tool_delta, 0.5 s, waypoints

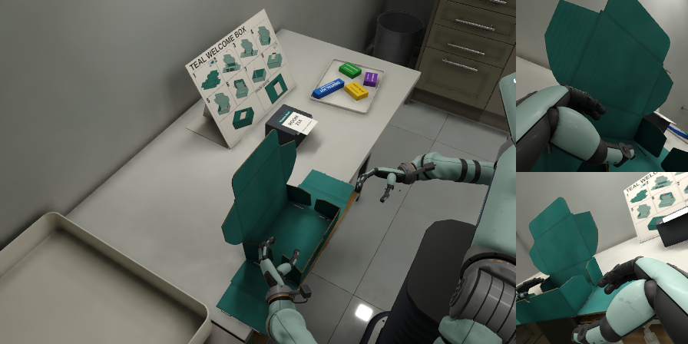R 317 960 808, -58 22 -79, -81 -13 57, 58, tips 13 4 105, 17 75 106, 4 74 105. L 62 945 612, 48 18 86, 84 18 -51, 54, tips 23 -10 105, 18 -76 105, 6 -76 105. Base. Camera 1860, 0 73 68, 100 0 0

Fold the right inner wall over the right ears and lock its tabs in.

R419475528487514517501t500500500i500499500m500500500 L493502500501501500507t490506500i500500500m498499500 B500500500
